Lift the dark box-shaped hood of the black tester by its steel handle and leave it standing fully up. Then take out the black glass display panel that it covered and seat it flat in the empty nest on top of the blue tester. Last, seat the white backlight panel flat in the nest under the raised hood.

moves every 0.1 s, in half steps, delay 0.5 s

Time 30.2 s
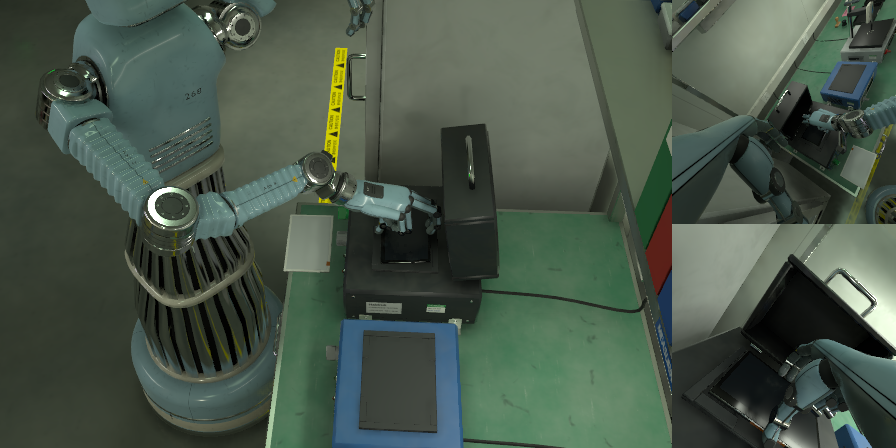C549 R527797511513599499599487494087t516537627i526639627m507641627r490565559l478562552e423744468 L489698558463591520420458544108t516477626i525345627m506345627r489344622l472344603e484678631

R521506499500500506500
R514504497
R504502499500500500500
hold
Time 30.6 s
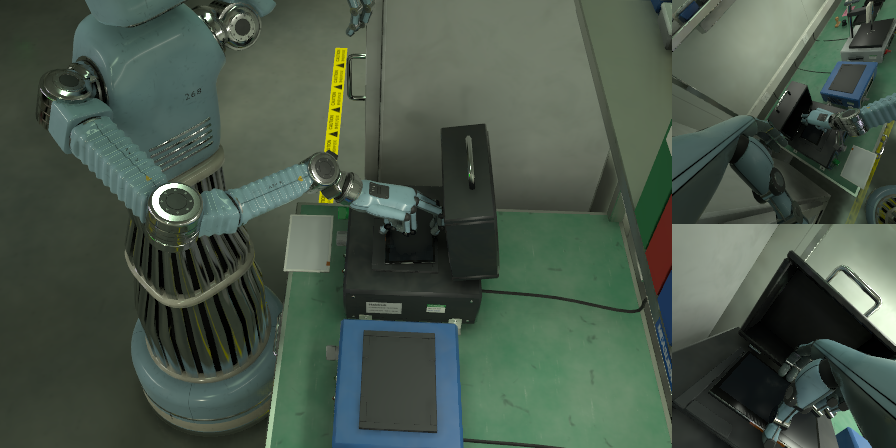C549 R531797510512599500599488493087t516536627i525639628m507641627r490564558l478563551e427741470 L489698558463591520420458544108t516477626i525345627m506345627r489344622l472344603e484678631

hold
R500506500500500500500t501507501i500496501m500495500
R499510499500500503500t500502500i500499500m500498500
R496514498498500504500t500497500i500502500m500502500l500500501
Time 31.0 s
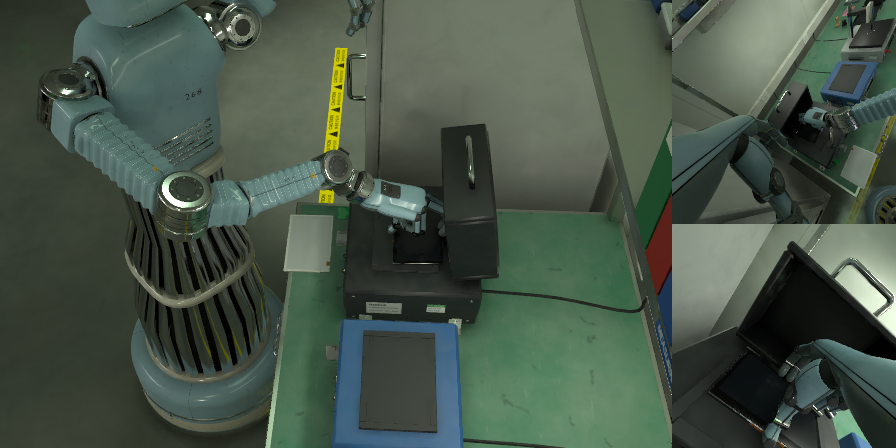C549 R534797510508600500599492493086t516537627i525638628m507640627r490564558l478563551e430739473 L489698559463591520420458544108t516477626i525345627m506345627r489344622l472344603e484678631

R496516498498500504500t500495500i500505500m500505500l500500501
R496518498501500504500t500494501l501500500
R496522498500500506500t500495501l501500499
R497524500501500507500m500501501
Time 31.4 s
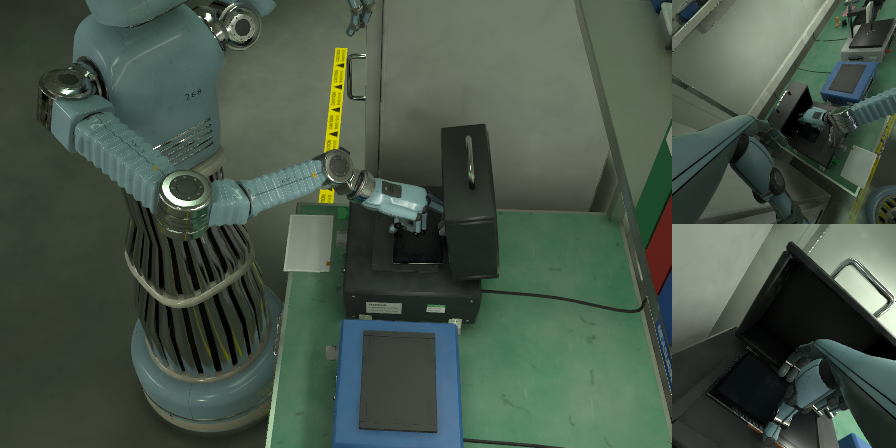C549 R534797510507600500599493493082t516539627i525637628m507639627r490564558l478563551e430739473 L489698558463591520420458544108t516477626i525345627m506345627r489344622l472344603e484678631

R497524500500500508500i500501500
R496524498
Rr501500500l499500500
Rm500499503
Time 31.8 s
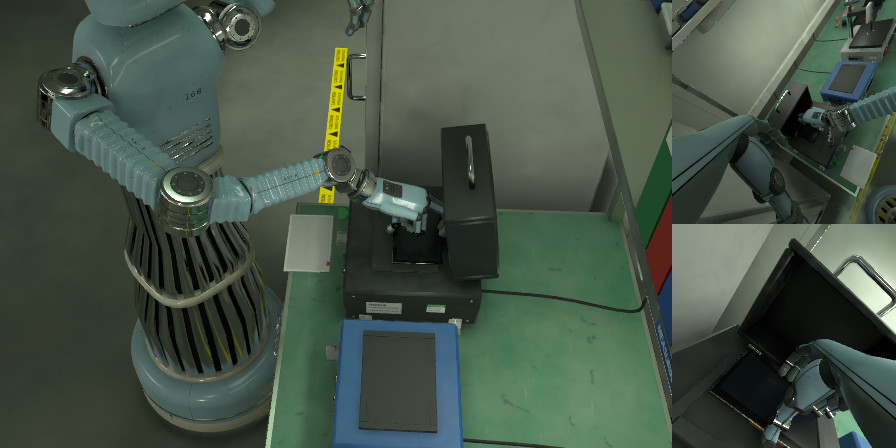C549 R534797510504600500600496493091t516534628i525641628m507643627r490564558l478563552e430738473 L489698559463591520420458544108t516477626i525345627m506345627r489344622l472344603e484678631

Ri500499501
R499522499i500494501m500493502r500499514l502498512
R501522499m500494501
R501522499m500494501l502499509
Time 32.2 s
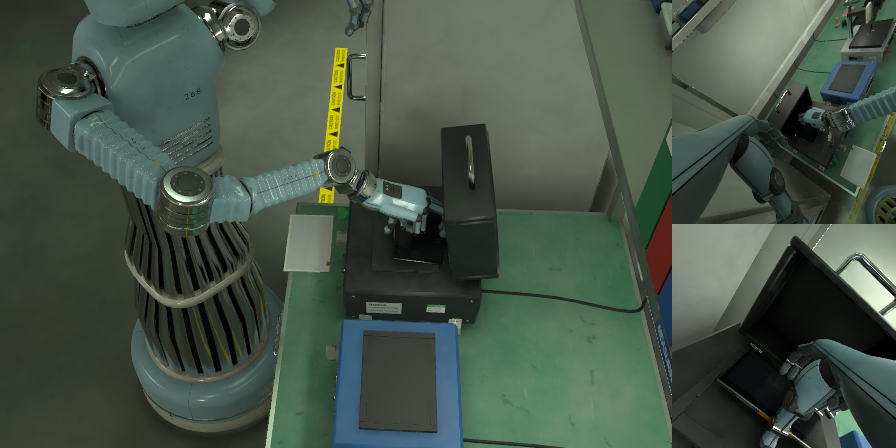C549 R533798510504600499600496494096t516532628i525643627m507645626r490564558l478563551e431738474 L489698559463591520420458544108t516477626i525345627m506345627r489344622l472344603e484678631

R500522497i500494500m500493501
R499522499r499500500
Ri500499501m500498502
Rt500506501i500497502m500496502r500500498l501500498
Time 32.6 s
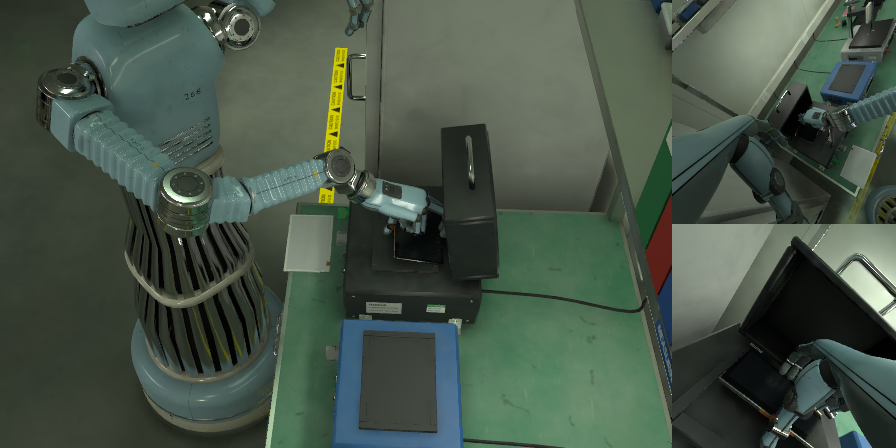C549 R533798510504600499600496494096t516532628i525643627m507645626r491563561l478562554e431738474 L489698559463591520420458544108t516477626i525345627m506345627r489344622l472344603e484678631

Rt500507501r500500496l501500496
Rt500508500i500495501m500494502
Ri500494501r500500496l501500497
Rm500493502r500500496l501500497
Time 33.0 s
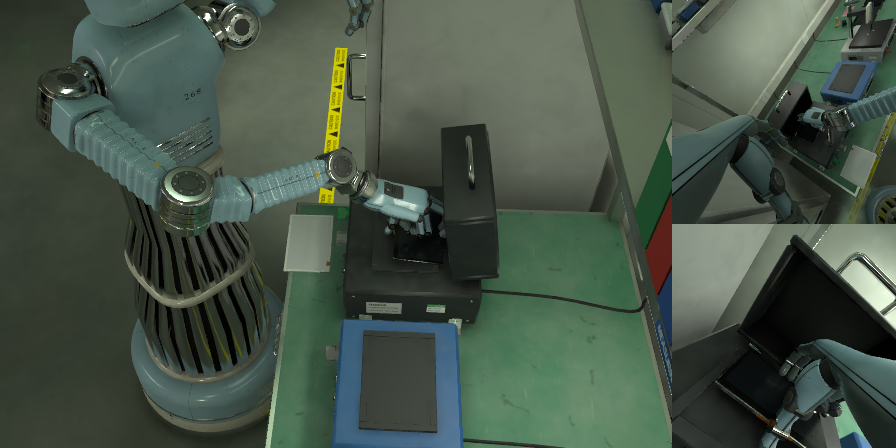C549 R534798510504600499600496494094t516530628i526639626m507641625r491563572l479561563e431738474 L489698559463591520420458544108t516477626i525345627m506345627r489344622l472344603e484678631

hold
Rr499500497l500500497
Rt500506501i500495501m500495501
Rt500502500i500498500m500498500r500501500l500500501
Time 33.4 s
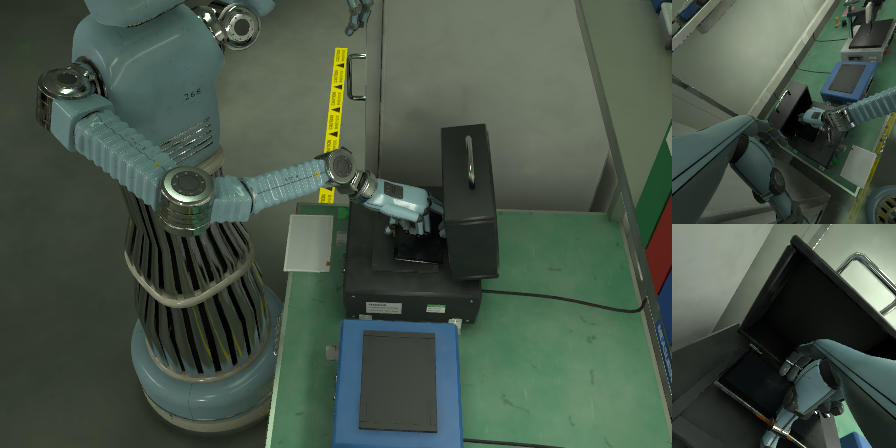C549 R534798510504600499600496494094t516531627i526640627m507642626r491563568l479561559e431738474 L489698559463591520420458544108t516477626i525345627m506345627r489344622l472344603e484678631

R496522498t500499501i500501500m500501500r500500502
Rt500498501i500502500m500502500
R496520498t501502501m500502501r500500501
R494520500t500498499i500501501
Rt500499499
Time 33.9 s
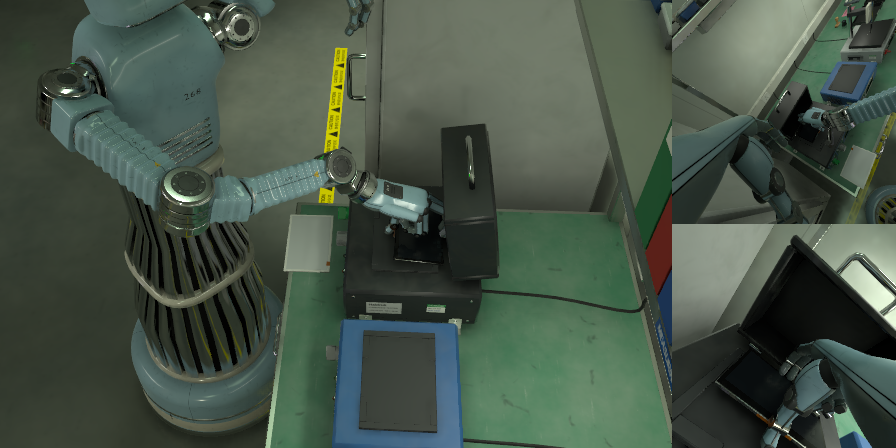C549 R534798510504600499600496494094t516531627i526641626m507643625r491562564l479561555e431738474 L489698559463591520420458544108t516477626i525345627m506345627r489344622l472344603e484678631

R494520500t500495498
Rt500495498m500500502
Rt499491497i500499502
Ri500498502
